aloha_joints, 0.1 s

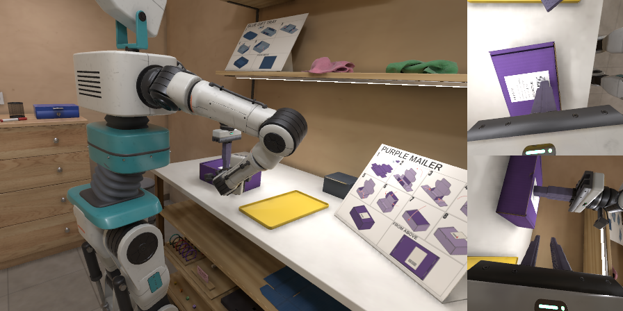R joints 53 72 -119 126 -78 -60 42, 420 -206 140, 91 40 -7, 7 2 100, 28. L joints 101 -4 -121 77 110 -63 -18, 452 -48 91, 0 0 -100, -100 1 0, 0. Torso joints 405. Base. Camera -373 -859 459, 71 66 -26, 69 -72 5
[1.771, -0.065, -2.112, 1.348, 1.920, -1.092, -0.311, 0.00, 0.918, 1.264, -2.079, 2.208, -1.363, -1.051, 0.737, 0.22, 0.405, 0.000, 0.000, 0.000]

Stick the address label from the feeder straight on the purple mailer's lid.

[1.763, -0.067, -2.115, 1.342, 1.920, -1.090, -0.316, 0.00, 0.918, 1.263, -2.077, 2.208, -1.361, -1.051, 0.736, 0.22, 0.405, 0.000, 0.000, 0.000]
